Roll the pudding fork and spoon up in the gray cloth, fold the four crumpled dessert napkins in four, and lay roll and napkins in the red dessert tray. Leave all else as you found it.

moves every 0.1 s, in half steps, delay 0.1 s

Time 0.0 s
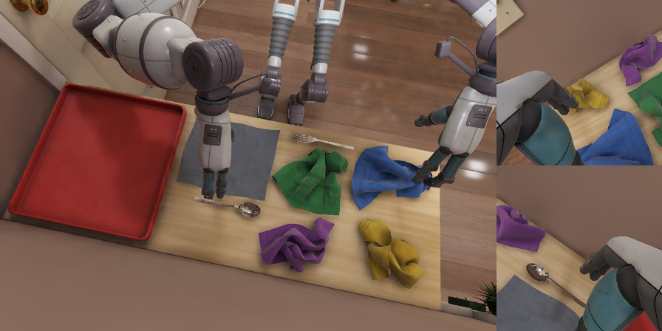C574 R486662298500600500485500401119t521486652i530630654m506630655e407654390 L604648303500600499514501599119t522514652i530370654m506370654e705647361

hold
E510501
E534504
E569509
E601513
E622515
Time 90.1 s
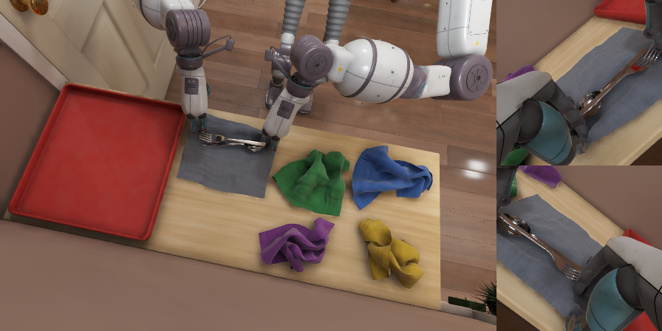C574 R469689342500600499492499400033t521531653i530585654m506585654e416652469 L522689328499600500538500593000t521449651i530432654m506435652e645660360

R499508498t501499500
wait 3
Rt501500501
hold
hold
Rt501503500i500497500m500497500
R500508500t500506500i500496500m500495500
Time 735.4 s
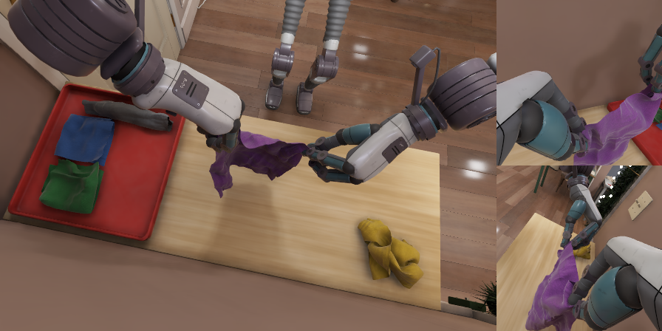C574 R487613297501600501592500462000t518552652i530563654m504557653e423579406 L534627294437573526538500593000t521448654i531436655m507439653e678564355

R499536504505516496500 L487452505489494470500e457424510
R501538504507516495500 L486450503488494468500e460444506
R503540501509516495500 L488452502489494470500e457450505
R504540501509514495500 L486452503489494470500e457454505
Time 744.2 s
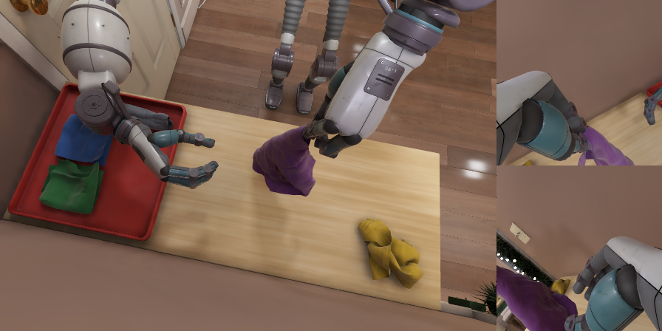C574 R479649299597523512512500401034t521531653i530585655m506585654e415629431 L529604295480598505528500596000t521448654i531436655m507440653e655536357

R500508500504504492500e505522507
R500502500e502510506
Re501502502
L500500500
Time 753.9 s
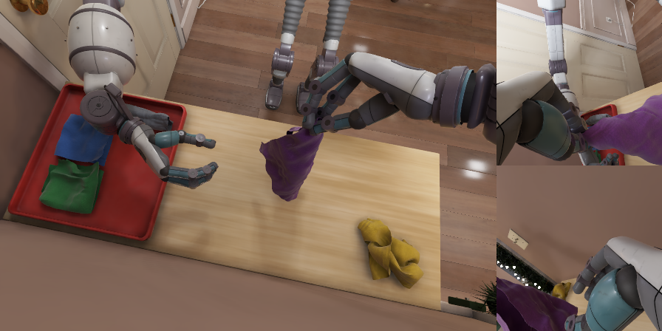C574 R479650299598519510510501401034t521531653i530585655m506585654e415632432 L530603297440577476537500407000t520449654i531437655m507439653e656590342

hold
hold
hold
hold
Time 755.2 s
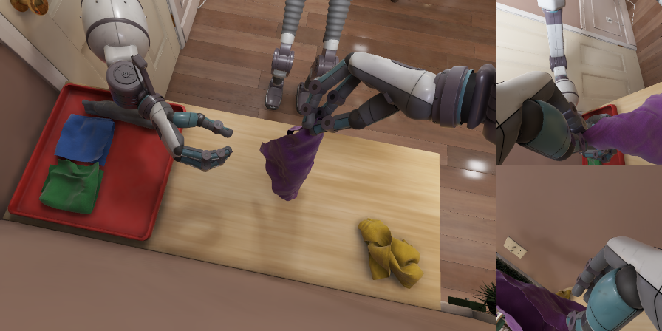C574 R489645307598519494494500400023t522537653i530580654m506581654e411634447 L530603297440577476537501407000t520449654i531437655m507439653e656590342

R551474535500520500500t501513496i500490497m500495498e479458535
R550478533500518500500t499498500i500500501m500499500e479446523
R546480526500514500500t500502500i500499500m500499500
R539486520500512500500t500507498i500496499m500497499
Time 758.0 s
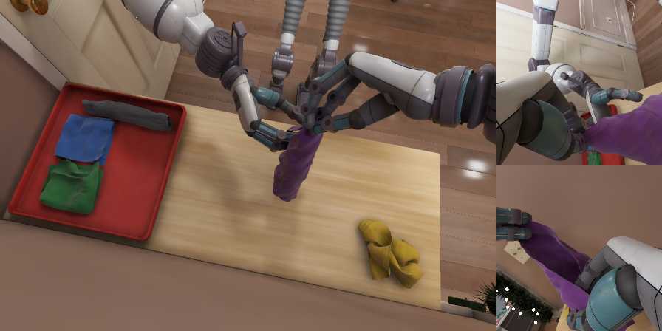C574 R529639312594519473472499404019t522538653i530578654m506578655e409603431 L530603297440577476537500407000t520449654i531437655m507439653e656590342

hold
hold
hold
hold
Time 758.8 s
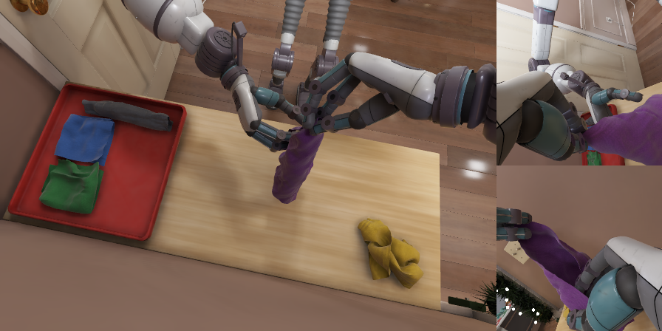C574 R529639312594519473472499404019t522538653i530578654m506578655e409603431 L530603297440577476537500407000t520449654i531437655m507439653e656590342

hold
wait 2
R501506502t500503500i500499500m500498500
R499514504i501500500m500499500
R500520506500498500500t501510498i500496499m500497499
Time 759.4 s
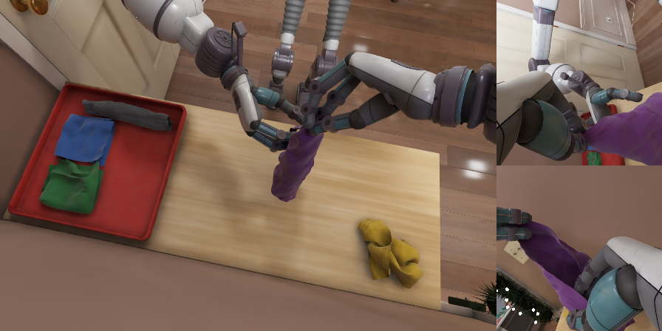C574 R529639312594519473472499404019t522538653i530578654m506578655e409604431 L530603297440577476537500407000t520449654i531437655m507439653e656590342

R498522507502496499500t500501500i500499500m500498500
R500522506t500501500i499500500m500499500
R498522507501496502500t500507498i500496499m500497499
R501522508500494500500t499498500i500500501m500499500
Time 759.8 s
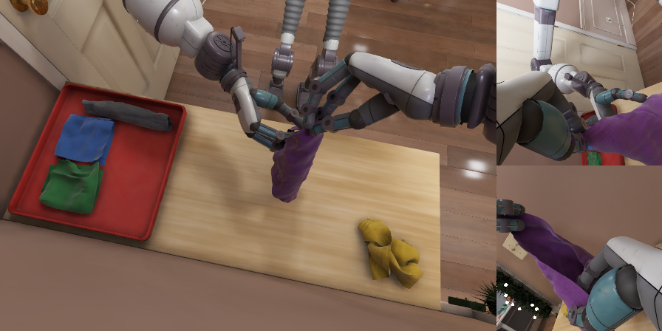C574 R529643314595519475474500403012t522543653i530576654m506576654e409607433 L530603297440577476537500407000t520449654i531437655m507439653e656590342

R501522508500494500500i500499500
R501524508500492500500i500501501
R500522506500492500500
R501522508500490500500
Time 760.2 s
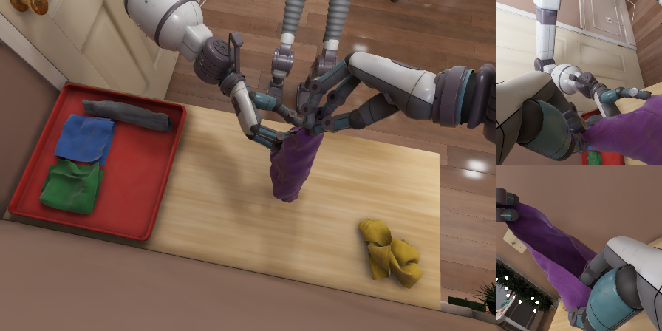C574 R529648315596519479478500402012t521542653i530575654m506575654e409613435 L530603297440577476537500407000t520449654i531437655m507439653e656590342

R498520507499492498500
R498518507500494500500
R498514505500496500500
R501506502
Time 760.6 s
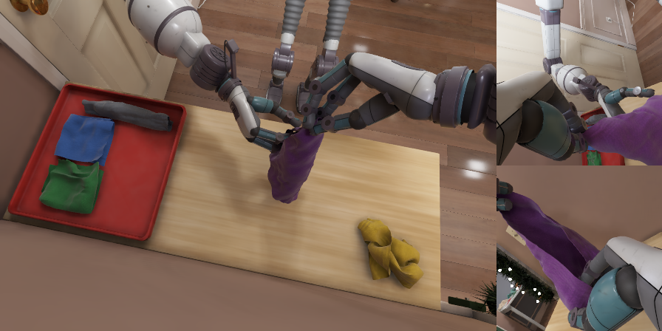C574 R529652317597520484484500401013t521541653i530575655m506575654e411626439 L530603297441577476537500407000t520449654i531437655m507439653e656590342

hold
hold
hold
hold
R497500499500496500500e510542516
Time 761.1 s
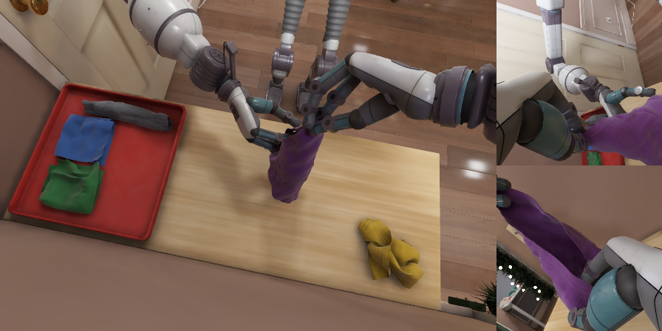C574 R529653317597520485485500401013t521541653i530575655m506575654e411629441 L530603297440577476537500407000t520449654i531437655m507439653e656590342

R492500501500494500500e515562524
R485504501500492500500e518566525
R485498501499492498500
R487500500499492498500
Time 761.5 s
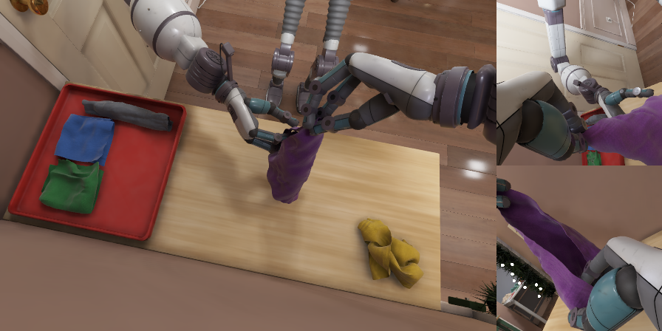C574 R527653318597520489488500401013t521541653i530575655m506575654e414638444 L530603297440577476537500407000t520449654i531437655m507439653e656590342

R490500502499494498500 L500500500
R496500501499496498500
hold
hold
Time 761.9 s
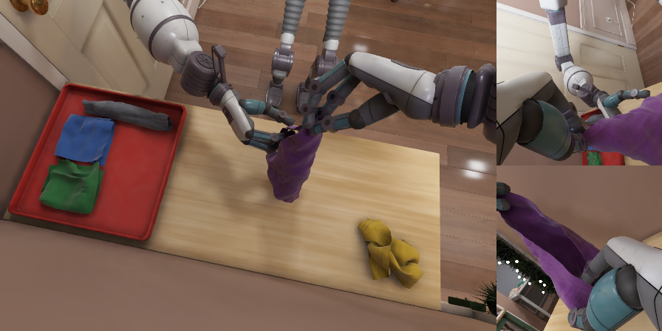C574 R525653318598519493493500400013t521541653i530575655m506575654e416644446 L530603297440577476537500407000t520449654i531437655m507439653e656590342

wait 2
Rt500503500i500496500m500497500
Rt500505500i500495500m500495500
Ri500494500m500495500
Rt500504500i500494500m500495500
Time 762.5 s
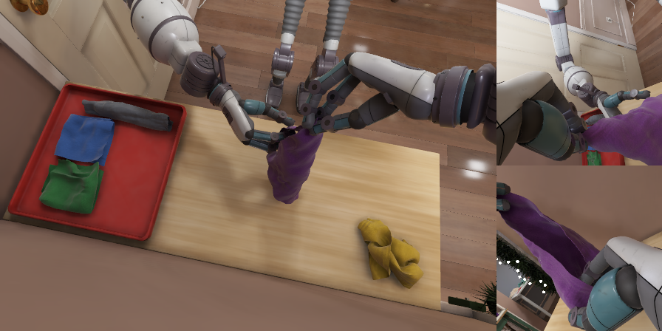C574 R525653318598519493493500400009t521543653i530572655m506572655e416645446 L530603297440577476537500407000t520449654i531437655m507439653e656590342

Rt500504500i500494500m500495500
Rt500504500i500494500m500495500
Rt500504500i500494499m500495500
Rt500505500i500494499m500495500
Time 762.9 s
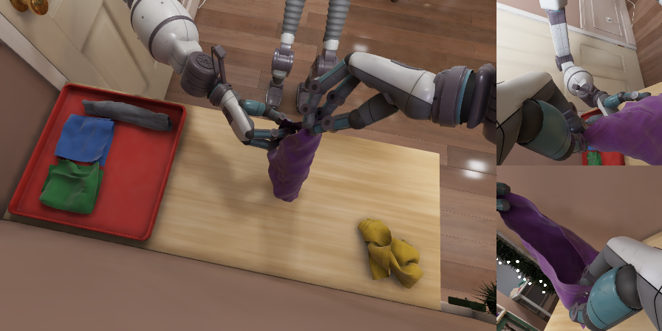C574 R526653318598519493493500400000t521548653i530566655m506566655e416645446 L530603297440577476537500407000t520449654i531437655m507439653e656590342

Rt500506500m500495500
Rt501508498i500493498m500497499
Rt503522492i499483493m501493496
Rt505535485i498475489m501488494
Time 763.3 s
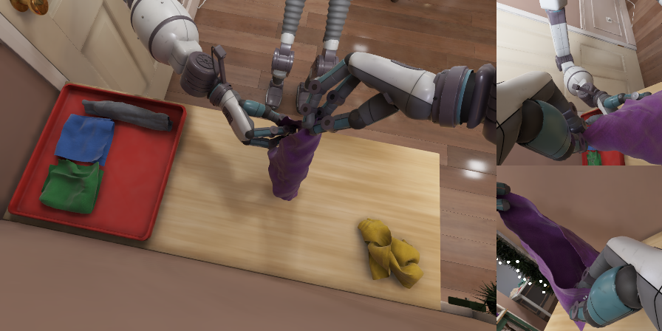C574 R526653318598519493493500400000t521548655i530565656m506562655e416645446 L530603297440577476537500407000t520449654i531437655m507439653e656590342

Rt505539482i497473487m501487493
hold
hold
hold
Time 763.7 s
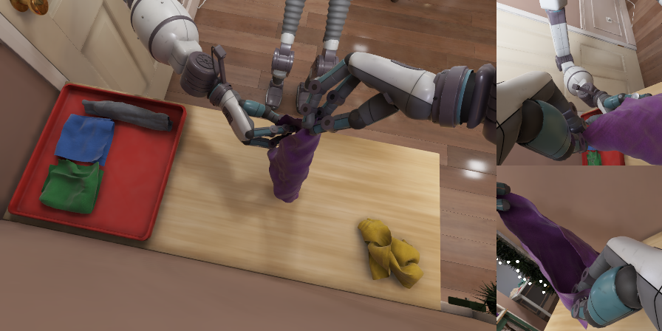C574 R525653318598519493493500400000t519551653i531561654m503560654e416645446 L530603297440577476537500407000t520449654i531437655m507439653e656590342

hold
hold
hold
hold
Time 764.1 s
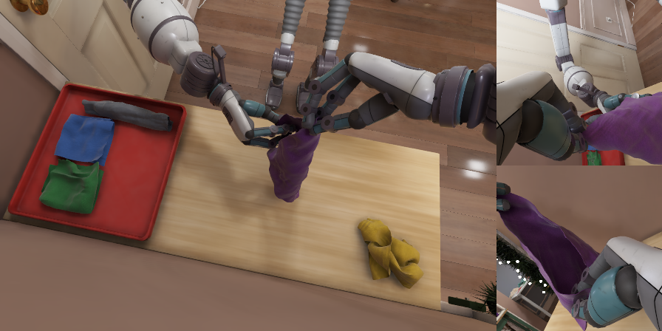C574 R526653318598519493493500400000t519551653i531561654m503560654e416645446 L530603297440577476537500407000t520448654i531437655m507439654e656590342

hold
hold
hold
hold
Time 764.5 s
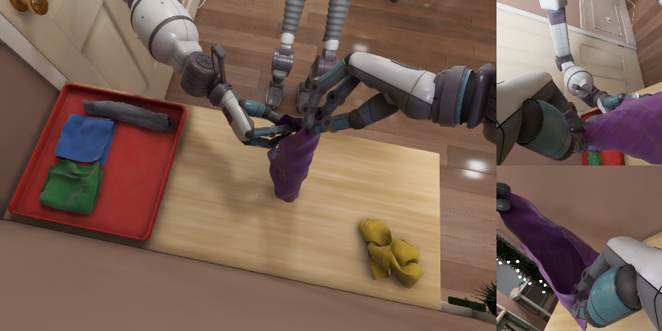C574 R526653318598519493493500400000t519551653i531561654m503560654e416645446 L530603297440577476537500407000t520448654i531437655m507439654e656590342

hold
hold
hold
hold
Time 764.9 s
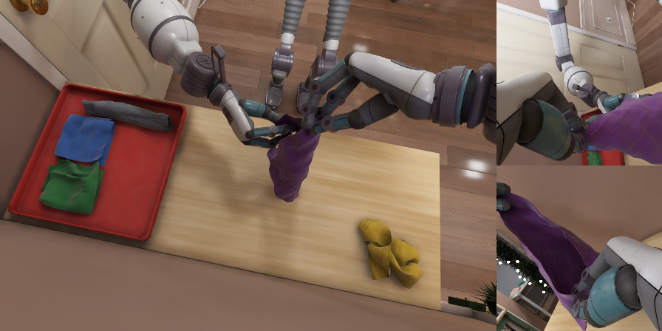C574 R526653318598519493493500400000t519551653i531561654m503560654e416645446 L530603297440577476537500407000t520448654i531437655m507439654e656590342

hold
hold
hold
R493496498499498504500 L500500500501494497500e508492504
R486494497500498506500 L500500500503488497500e510488503
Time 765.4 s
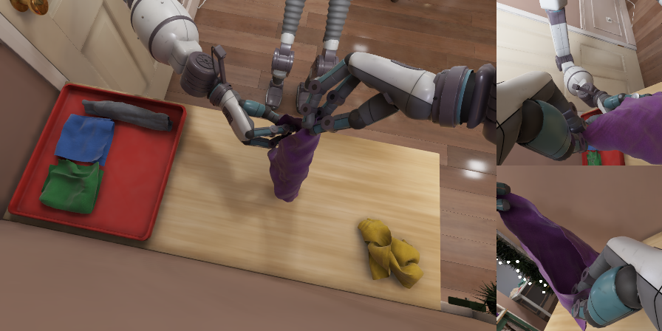C574 R526653318598519493493500400000t519551653i531561654m503560654e416645446 L530603297440577476537500407000t520448654i531437655m507439654e656590342

R482490496501498508500 L498500501505482496500
R482494498502498510500 L499504503507480495500
R480488497500498513500 L500500500506478493500
R477488496500498513500 L500500500506476493500
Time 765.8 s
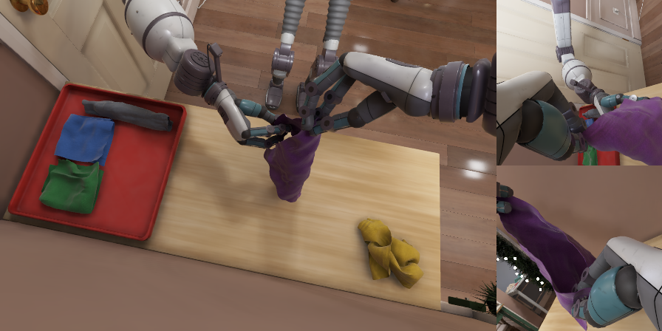C574 R522652317597524495494500400000t519551653i531561654m503560654e414641446 L530604297446579473547502412000t520448654i531437655m507439654e658588343

R477486496498496513500 L500500500506474493500e515480505
R475486496498496513500 L499502503508472493500
R475486494501496515500 L498500501508472493500
R473486495501498515500 L498502501508470493500e511468507
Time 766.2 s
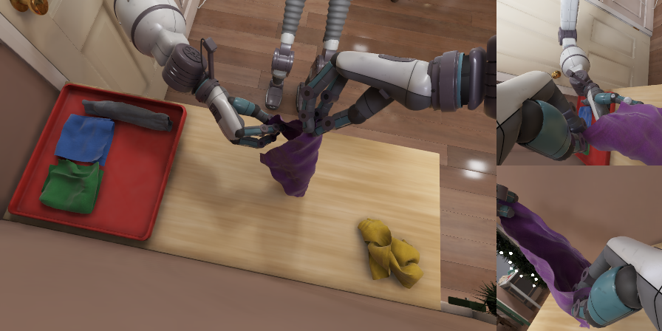C574 R518650317595532496497499400000t519552653i531561654m503560654e412635445 L530604297455583468563503422000t520448654i531437655m507439654e661584344

R472486493499498515500 L497502499508470493500
R470484494499496515500 L497500499510468492500
R471486496500496517500 L498504501510468492500
R470484494500496517500 L497502499510468492500
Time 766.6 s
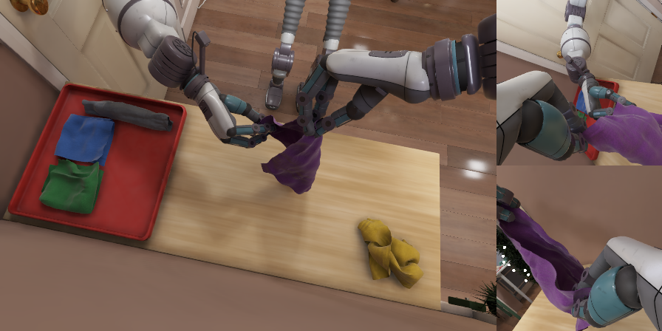C574 R512647316591542498499499400000t519552653i531561655m503560654e410629445 L530604297467588465578504437000t520448654i531437655m507439654e663578345

R472484493500498517500e495486498 L499502498510468492500e503462508
R472484493500498517500e493474492 L497502499510466492500
R473482495501498519500t507534484 L499502498508466493500
R472480493501498519500 L497502499509466495500
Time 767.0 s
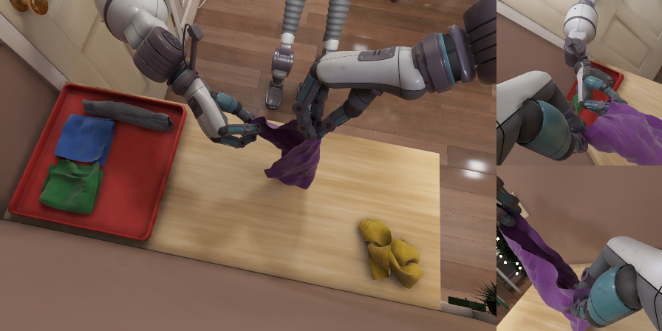C574 R506645315585552500501499400000t519552653i531561655m503560654e409625444 L530605296480592465590503457000t520448654i531437655m507439654e663571346

R475484494500496517500 L499502498511466494500
R476484492500496517500 L499504496511468494500e492462507
R478484493502498516500 L499504496509468495500
R478482493501500519500 L499504498509468497500
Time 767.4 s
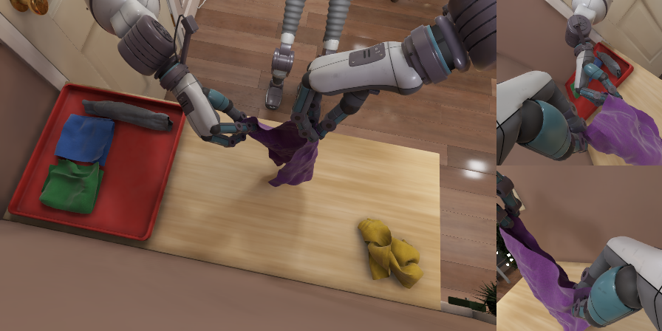C574 R500641313578563502503499400000t519553653i532561655m504560654e408620442 L530606296493595469598501481000t520448654i531437655m507439654e661562348

R481484494501500519500 L499502498509470497500
R483484494500500517500 L499504498510470498500
R485484493500500517500 L499504496508470499500e492470507
R485484493501500519500 L499506496509470501500
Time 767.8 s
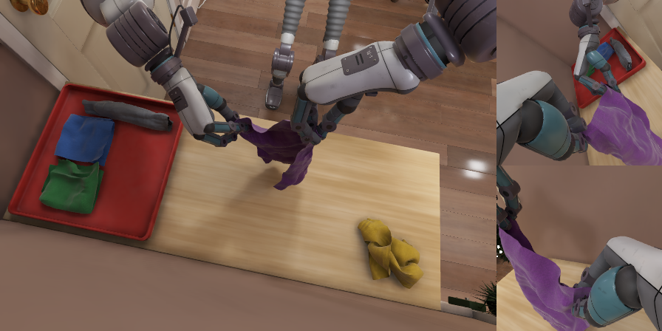C574 R496639312571571502503500400000t519553653i532562655m504560654e408617441 L530607296500597475600500500000t520448654i531437655m507439654e660559349

R485480493501500519500 L499504496510470503500
R485480493501500519500 L501508497510468505500
R486478490501502521500 L502508495510466505500e501478508
R488478490502502523500 L502508495508466505500e503478509
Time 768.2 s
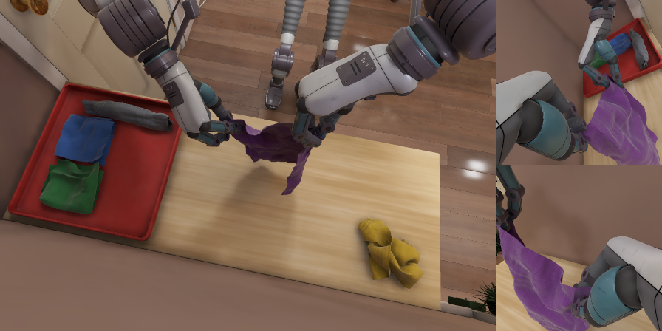C574 R492635311561579502503500400000t519553653i532562655m504560654e408614438 L530608296503598482598501521000t520448654i531437655m507439654e659554350

R488478490500502523500 L502510495509466507500e502476510
R486480490500502523500 L503512497510464509500
R486476490500504523500 L502510495510464509500
R488476491500504523500 L502510495510464509500
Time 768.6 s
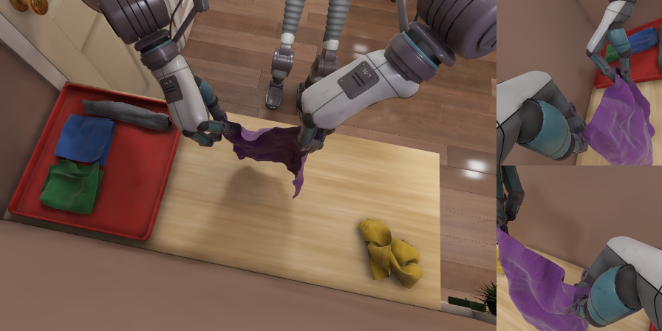C574 R489632309549587502501501400000t519553653i532562655m504560654e409611433 L531610295501599490590503544000t520448654i531437655m507439654e660550352

R488478491500504523500 L502512495508464510500
R488478491500502523500 L503512497508464510500
R488478491500502523500 L503512497508464510500e498482507
R490478491500502523500 L503512497510464509500e496480508
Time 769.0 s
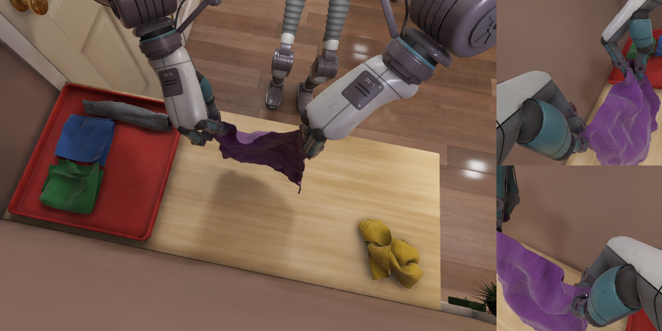C574 R486627307534594501498501400000t519553653i532562655m504560654e411608429 L531612294496600496575505565000t520448653i531437655m507439654e660548353

R490482491499504522500 L503512497508466510500
R490482491501504521500 L503512497508468510500
R493482492501502519500e510480475 L501510497507470508500
R495482491501502519500e509478478 L501510497507470508500
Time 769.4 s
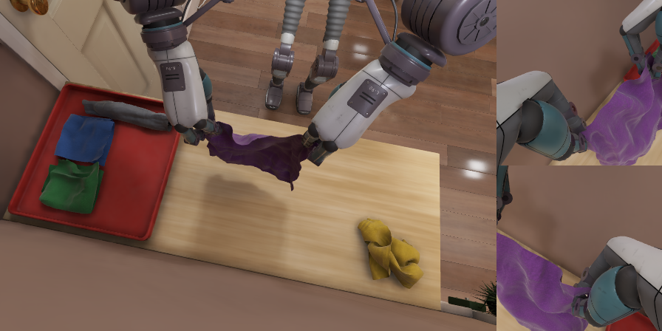C574 R483623305519598500496501400000t519553653i532562655m504560654e413604423 L531615294488599502555505583000t520448653i531437655m507439654e659545354

R491484493500502517500m503490495 L503510497507472506500
R492484495500504517500 L501510497507474506500m500510494
R493488494499502515500 L501508497506478504500
R498490494500502513500 L501508497506480504500
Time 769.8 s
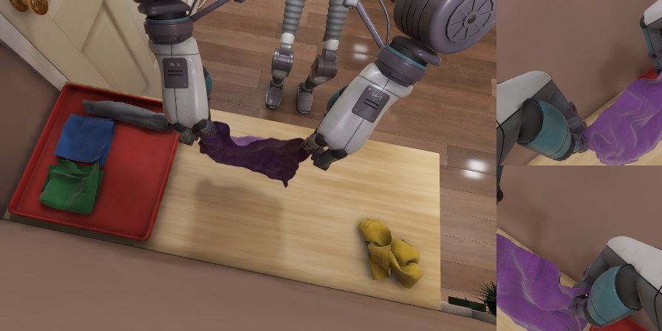C574 R481620304509600500494500400000t519553653i532562655m504560654e414601420 L531617293484599504540503591000t520448654i531437655m506438654e658544354

R496490495500502511500 L501506497504484505500e494492502
R497490497501502508500 L500504500503488503500
R497496499500500506500 L500500500503492501500
L500500500
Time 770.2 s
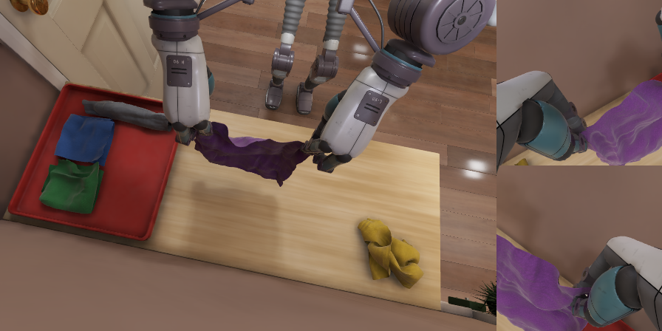C574 R480618303501600500493500400000t519553653i532562655m504560654e415599417 L531618293480598505530501596000t519448654i531437655m505438654e657543354

hold
hold
R500500500
hold
